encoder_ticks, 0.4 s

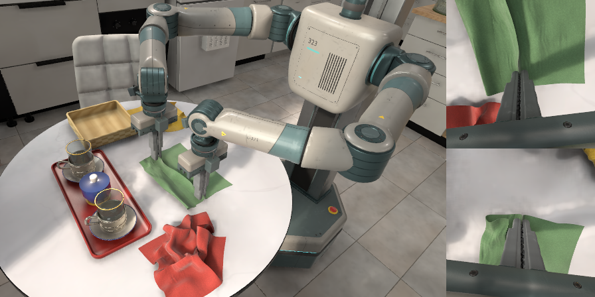R joints 90 34 -97 90 -90 83 -34, 661 -193 748, 0 0 -100, -100 0 0, 2. L joints 87 14 -93 81 88 -86 -22, 656 15 748, 0 0 -100, -100 0 0, 2. Torso joints 537. Camera 1058 428 1409, -58 -50 -64, -72 69 11
3074,2434,944,3073,1022,2991,1662,2,3043,2209,992,2975,3047,1068,1793,2,537

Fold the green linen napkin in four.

3075,2434,945,3073,1024,2993,1662,2,3044,2209,993,2972,3048,1066,1790,4,537
